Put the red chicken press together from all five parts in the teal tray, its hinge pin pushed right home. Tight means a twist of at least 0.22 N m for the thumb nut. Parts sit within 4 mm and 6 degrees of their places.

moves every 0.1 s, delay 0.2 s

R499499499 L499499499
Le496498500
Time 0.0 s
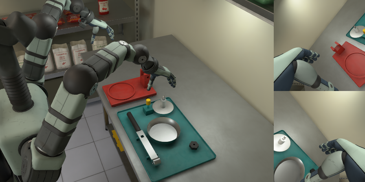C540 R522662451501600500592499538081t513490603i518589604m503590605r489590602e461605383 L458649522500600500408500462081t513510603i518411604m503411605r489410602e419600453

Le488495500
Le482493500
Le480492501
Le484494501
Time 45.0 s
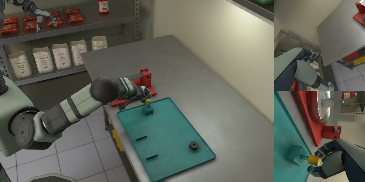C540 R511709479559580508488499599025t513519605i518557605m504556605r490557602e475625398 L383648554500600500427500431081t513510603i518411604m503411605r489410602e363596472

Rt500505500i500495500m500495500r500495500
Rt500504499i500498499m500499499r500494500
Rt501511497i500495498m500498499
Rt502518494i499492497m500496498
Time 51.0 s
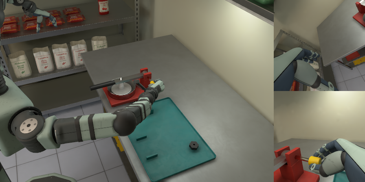C540 R520701506478549584589475537016t512524604i518552605m503552606r490546602e487658395 L383648554500600500427500431081t513510603i518411604m503411605r489410602e363596472

R496499505
R495499508
R494499511
R493499514
R492499516500500501500
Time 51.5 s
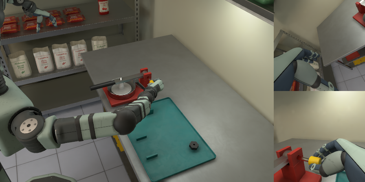C540 R519701509478549584589475537016t512524604i518552605m503552606r490546602e487658398 L383648554500600500427500431081t513510603i518411604m503411605r489410602e363596472

R492499515
R493499513t502513497m501494497
R494499510
R496499507
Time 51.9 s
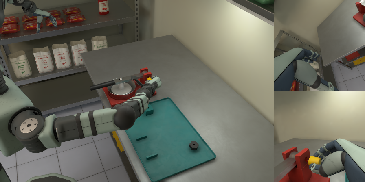C540 R516702514478549584590476538016t512524604i518552605m503552606r490546602e486658403 L383648554500600500427500431081t513510603i518411604m503411605r489410602e363596472

hold
R498499502t502514496
Rt502516495i499492497
Rt502518494i499491497m500493497
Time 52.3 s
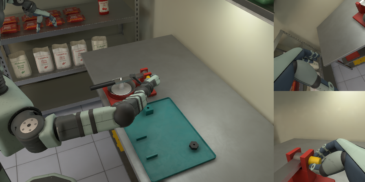C540 R515701517478549584590476537016t512523605i518552605m504551605r490546602e486658405 L383648553500600500427500431081t513510603i518411604m503411605r489410602e363596472

Rt502515496i500493498m500495498
Rt501505499i500498499m500498499
R497499502t500499500i500501500m501500500
Rm500501500r500501500
Rt500499500i500501500m500501500r500502500
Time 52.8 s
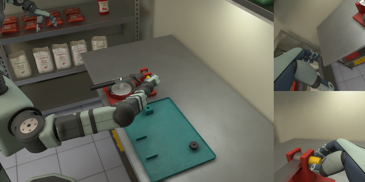C540 R515701517478549584590476537017t512523605i518552605m503552605r490546602e486658405 L383648553500600500427500431081t513510603i518411604m503411605r489410602e363596472

Ri500502500m500501500r500502500
Rt501497500i500504500m500503500r500504500
Rt501494500i501509501m500507500r500508500
Rt501492500i501514501m500510500r500515500
Rt500491500i501519500m500511500
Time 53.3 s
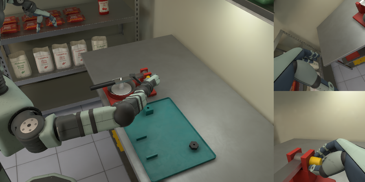C540 R515701518478549584590476537022t512520605i517553604m504555605r490550602e486658406 L383648553500600500427500431081t513510603i518411604m503411605r489410602e363596472

Rt500490500i501522499m500511500r500513500
Rt500490500i500514499m500511500r500512500
Rt500490500i500507500m500511500r500513500
Rt500494500i500501501r500509500
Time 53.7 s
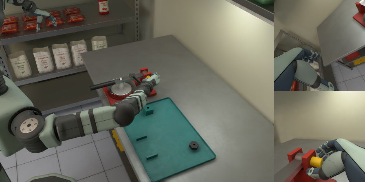C540 R514701518478549584590476537051t512509605i518575605m504569605r490567602e486658406 L383649554500600500427500431081t513510603i518411604m503411605r489410602e363596472

hold
Rr500502500
hold
hold
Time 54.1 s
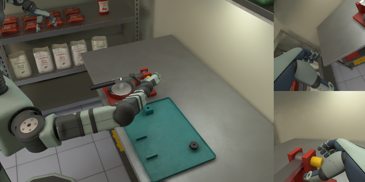C540 R514701518478549584590476537064t512501605i518578605m504578605r490578602e486658406 L383648554500600500427500431081t513510603i518411604m503411605r489410602e363596472

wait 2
R500499498
R501497494
R502494489e502500490
R505490481499499498500e502495482
R509488472497497497500e502492475
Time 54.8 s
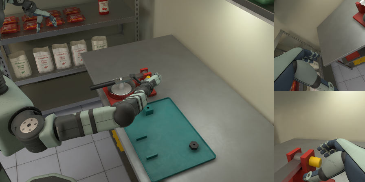C540 R515700516478549584590476537064t512501605i518578605m504578605r489578602e486658403 L383649554500600500427500431081t513510603i518411604m503411605r489410602e363596472

R514488463495495495500
R518491457492492494500
R520493455490490492500
R521495455489489491500
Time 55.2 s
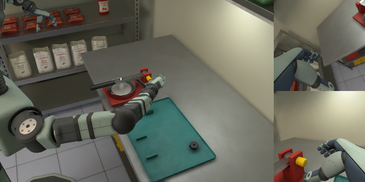C540 R520697504477555580586473543064t512501605i518578605m504578605r489578602e487655394 L383648554500600500427500431081t513510603i518411604m503411605r489410602e363596472

R520497456488489491500
R521497457488488490500
R520498458488488490500
R519499459488488490500
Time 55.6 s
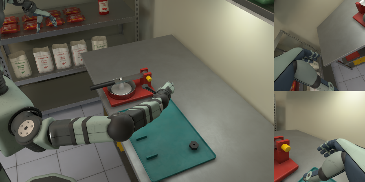C540 R529696485474570566574471561064t512501605i518578605m504578605r489578602e485650383 L383648553500600500427500431081t513510603i518411604m503411605r489410602e363596472

R519499460489489490500
R519500460489489490500
R519502460488488490500
R519502461488488491500
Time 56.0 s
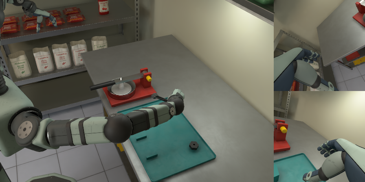C540 R538697467476584549558472576064t512501605i518578605m504578605r489578602e484647379 L383648553500600500427500431081t513510603i518411604m503411605r489410602e363596472

R518503461488489490500
R518505462488489490500
R518506462488488490500
R517508462488488490500
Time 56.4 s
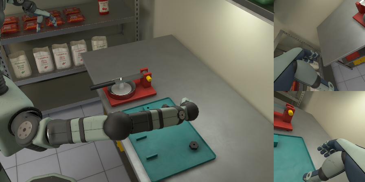C540 R548699447483595528539480590064t512501605i518578605m504578605r489578602e484646381 L383648553500600500427500431081t513510603i518411604m503411605r489410602e363596472

R517512463488489490500
R516517464489490491500
R513522470491491492500
R509524477493493494500
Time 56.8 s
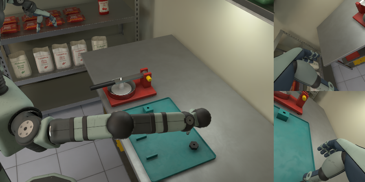C540 R555704433493599511523491597064t512501605i518578605m504578605r489578602e485649384 L383648553500600500427500431081t513510603i518411604m503411605r489410602e363596472

R505521486495496496500
R501515493497498498500
R499507498499499499500
hold
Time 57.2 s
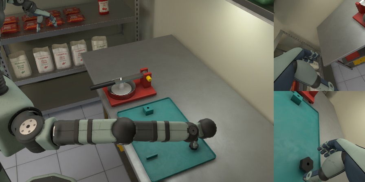C540 R560714424500600501514499599064t512501605i518578605m504578605r489578602e487660387 L384648553499600500427500431081t513510603i518411604m503411605r489410602e363596472

hold
R498499500
hold
Ri500498500m500498500r500499500
R498501500t500503500i500495500m500495500r500496500
R498503500
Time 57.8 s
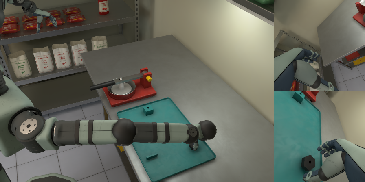C540 R560715424500600501514499599064t512501605i518578605m504577605r489578602e487661387 L383648553500600500427500431081t513510603i518411604m503411605r489410602e363596472

R498507501t500503500i500495500m500495500r500495500
R497510501t500503500i500495500m500495500r500495500
R497512500t500503500i500495500m500495500r500495500
R498511499t500503500i500495500m500495500r500495500
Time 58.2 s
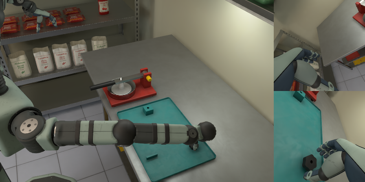C540 R560718424500600501514499599054t512504605i518571605m504571605r490572602e487663387 L383648553500600500427500431081t513510603i518411604m503411605r489410602e363596472

R498509500t500503500i500495500m500495500r500495500
R497506500t500503500i500495500m500495500r500495500
R497502500t500504500i500495500m500495500r500495500
Ri500495500m500495500r500495500
